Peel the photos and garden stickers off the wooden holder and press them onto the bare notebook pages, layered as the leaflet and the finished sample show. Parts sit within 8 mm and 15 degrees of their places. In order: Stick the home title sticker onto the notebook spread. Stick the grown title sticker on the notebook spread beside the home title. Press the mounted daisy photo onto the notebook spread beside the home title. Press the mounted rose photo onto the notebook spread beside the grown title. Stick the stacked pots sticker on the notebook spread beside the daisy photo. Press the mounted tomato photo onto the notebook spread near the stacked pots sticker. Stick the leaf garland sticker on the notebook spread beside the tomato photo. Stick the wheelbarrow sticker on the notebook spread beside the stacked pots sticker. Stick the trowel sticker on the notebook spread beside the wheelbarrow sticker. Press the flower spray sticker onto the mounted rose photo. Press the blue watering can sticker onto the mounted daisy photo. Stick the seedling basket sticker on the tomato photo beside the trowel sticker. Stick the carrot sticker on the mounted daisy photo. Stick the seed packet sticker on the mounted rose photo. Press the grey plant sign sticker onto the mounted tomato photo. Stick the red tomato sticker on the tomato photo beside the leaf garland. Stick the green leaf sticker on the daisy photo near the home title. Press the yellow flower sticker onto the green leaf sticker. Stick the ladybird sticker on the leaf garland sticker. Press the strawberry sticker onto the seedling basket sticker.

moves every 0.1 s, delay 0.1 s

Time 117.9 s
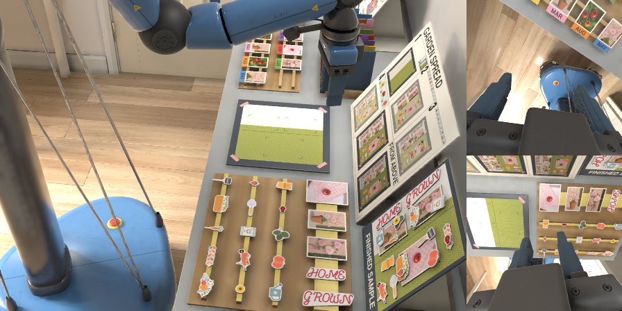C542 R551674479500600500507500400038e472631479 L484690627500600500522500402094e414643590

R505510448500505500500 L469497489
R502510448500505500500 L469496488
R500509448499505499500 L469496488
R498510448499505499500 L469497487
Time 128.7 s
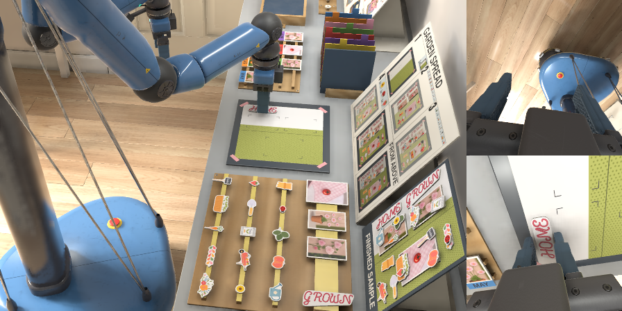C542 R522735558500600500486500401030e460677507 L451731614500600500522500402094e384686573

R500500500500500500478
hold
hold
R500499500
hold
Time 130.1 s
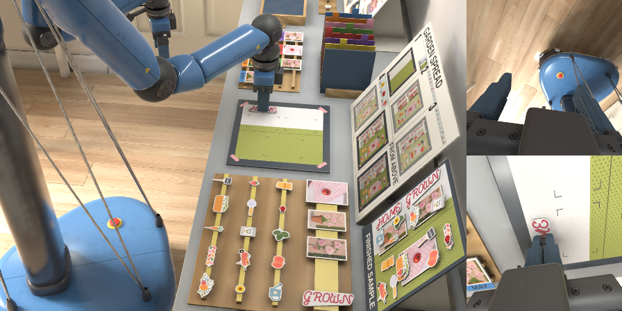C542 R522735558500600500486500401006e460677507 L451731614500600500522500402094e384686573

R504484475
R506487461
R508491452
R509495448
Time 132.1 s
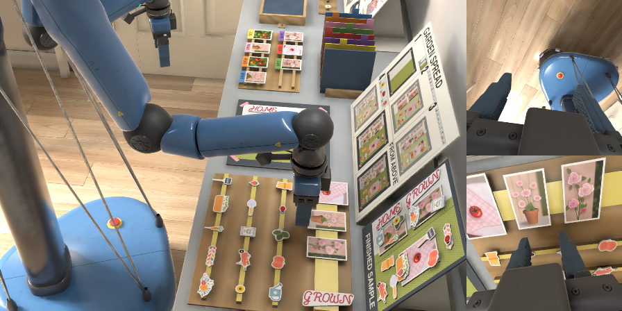C542 R538728451500600501491501400043e462680469 L451731614500600500522500402094e384686573

R508500448
R509500447
R509500448
R508501452499499500500
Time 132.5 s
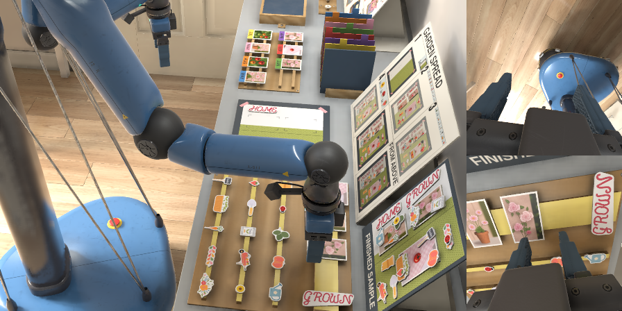C542 R542728425500600501492501400043e470674458 L451731614500600500522500402094e384686573

R506502458
R505503469
R504504480
R502502490
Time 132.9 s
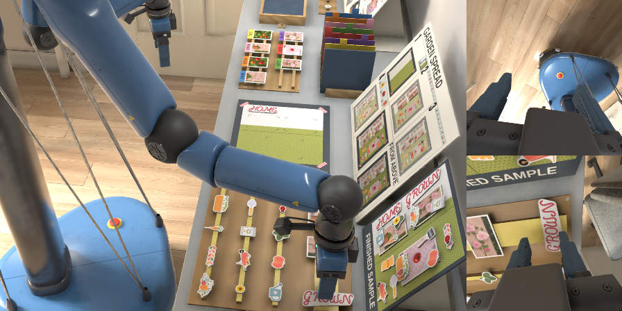C542 R544730411500600501493501400043e475668450 L451731614500600500522500402094e384686573

hold
hold
hold
R500500500
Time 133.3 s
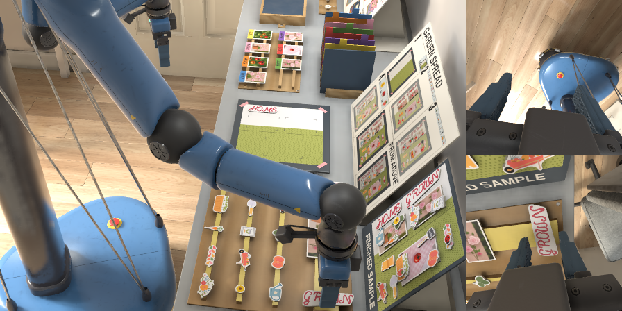C542 R544730410500600500493500400043e475668450 L451731614500600500522500402094e384686573

hold
R500503500
R501509500500499500500
R501512500
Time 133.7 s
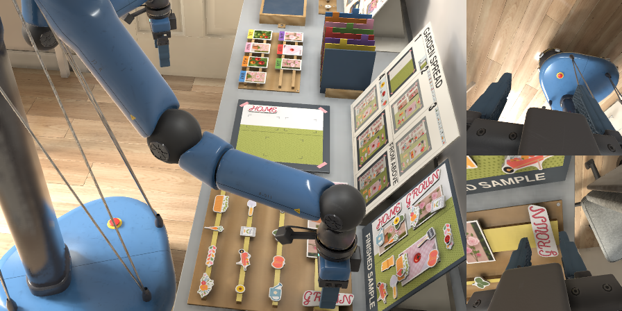C542 R544732409500600500493500400043e475668450 L451731614500600500522500402094e384686573

R500510500
R500506500
R500503501
hold
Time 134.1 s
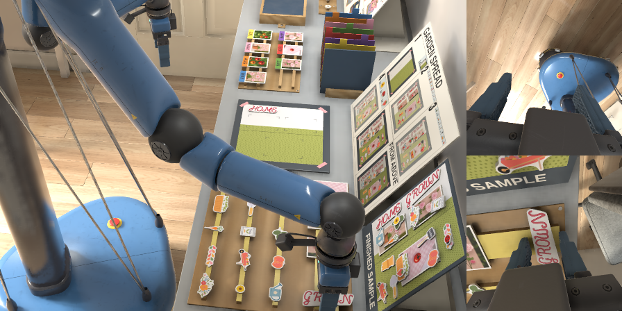C542 R544735410500600500493500400043e476668449 L451731614500600500522500402094e384686573

hold
R499500500500500500481
hold
hold
hold
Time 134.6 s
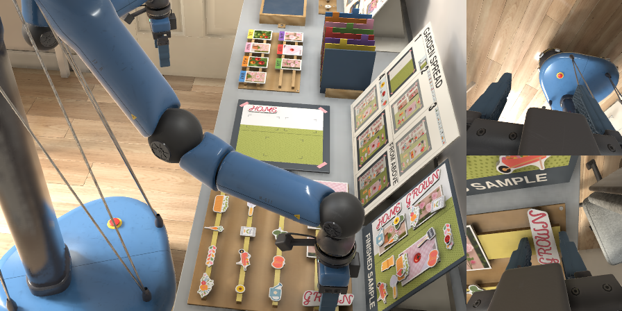C542 R544735410500600500493500400032e476668450 L451731614500600500522500402094e384686573

hold
R500500500
hold
R500500500500500500492
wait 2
R500495500
R500490502
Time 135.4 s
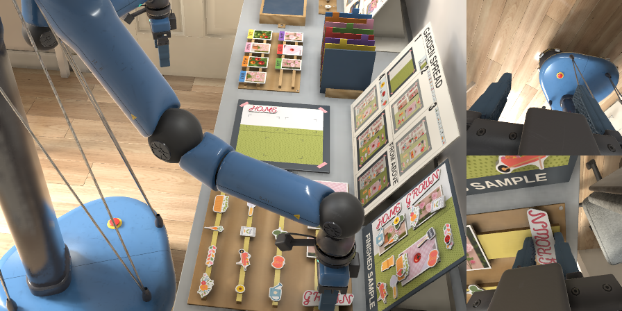C542 R544735410500600500493500400031e475668450 L451731614500600500522500402094e384686573

R500486512
R500486525
R500489538
R500493548
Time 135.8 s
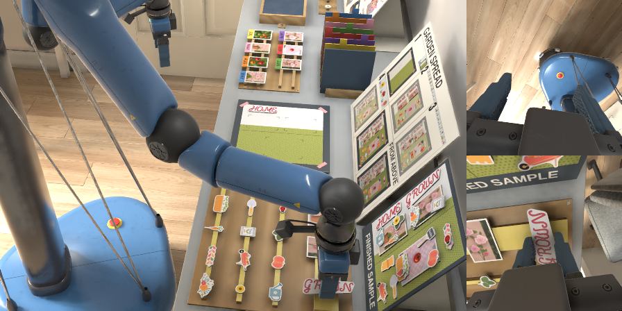C542 R544729417500600500493500400031e473672455 L451731614500600500522500402094e384686573

R499496551
R499498552
R499499552
R500500551
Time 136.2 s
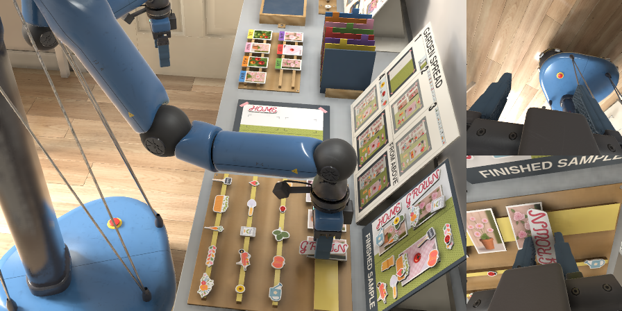C542 R544728440500600499493499400031e468677466 L451731614500600500522500402094e384686573

R500500551
R500500551
R499500551
R499500552
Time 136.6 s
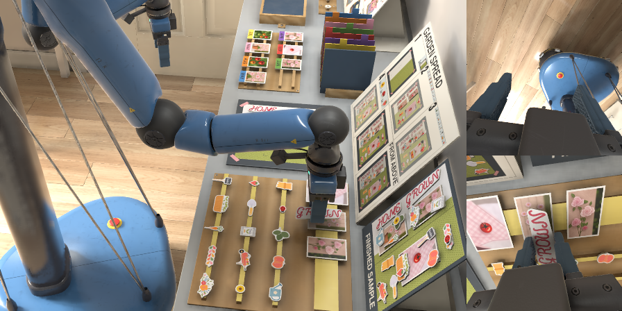C542 R545728463500600499493499400031e466679474 L451731614500600500522500402094e384686573

R500499552
R499500551
R499500551
R500500551
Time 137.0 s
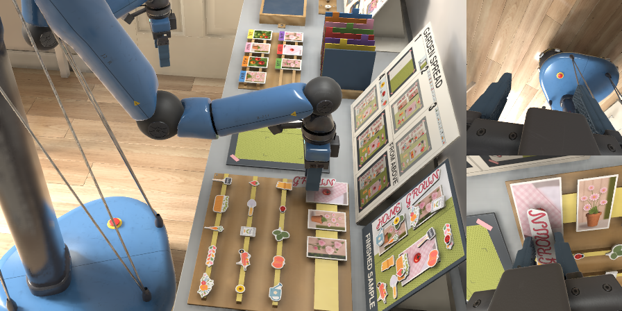C542 R544728485500600499493499400031e465679482 L451731614500600500522500402094e384686573

R500499551
R500499551
R499500551
R499500552
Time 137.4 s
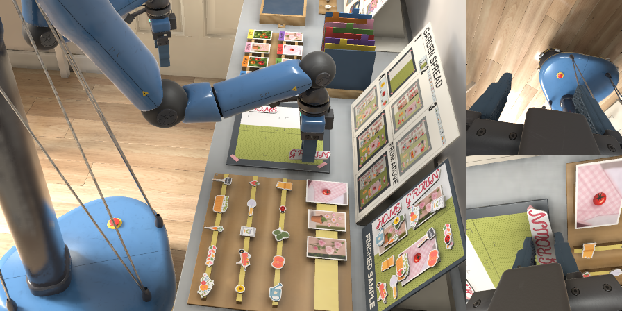C542 R545728508500600499493499400031e468677490 L451731614500600500522500402094e384686573

R500499552
R500499551
R500500551
R499501550
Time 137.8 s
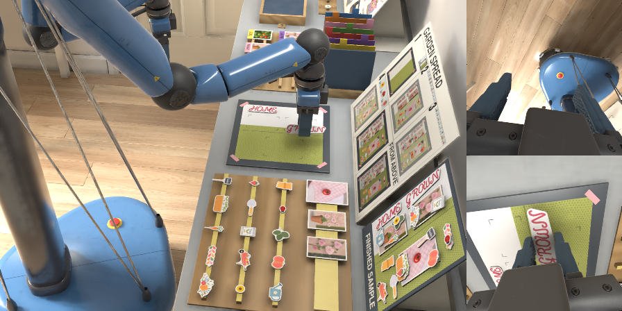C542 R545728531500600499493499400031e472672501 L451731614500600500522500402094e384686573

R499503547
R500507542
R500511531
R500513520
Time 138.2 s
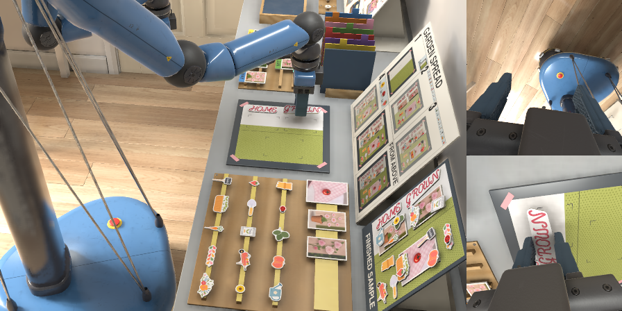C542 R545730551500600499493499400031e477666511 L451731614500600500522500402094e384686573

R500509510
hold
hold
hold
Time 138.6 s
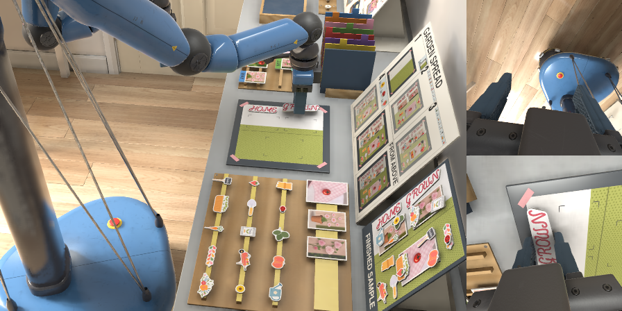C542 R545734555500600500493500400031e478664512 L451731614500600500522500402094e384686573

R500504499
R500509499
R500508499
R500504499500500500510
